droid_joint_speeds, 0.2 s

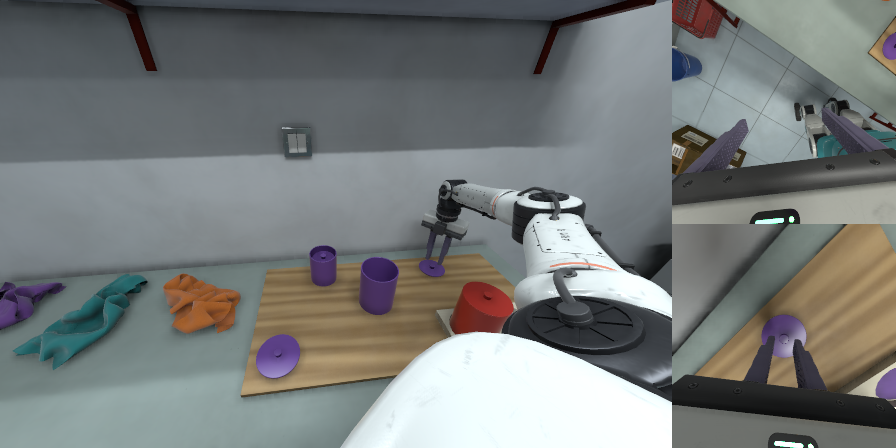R joints 55 85 -70 44 -81 77 -131, 294 -761 66, 0 0 -100, -100 3 0, 32. L joints 139 62 -98 109 125 -115 54, 330 300 411, 0 0 -100, 0 -100 0, 128. Torso joints 387. Base. Head -47 31. Camera 131 -66 580, 58 -63 -51, -74 -68 0

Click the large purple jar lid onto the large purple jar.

[-0.07, -0.04, -0.02, -0.05, 0.06, -0.07, -0.03, 0.75, 0.00, 0.00, 0.00, 0.00, 0.00, 0.00, 0.00, 0.00, 0.000, 0.000, 0.000, 0.00, 0.00, 0.00]
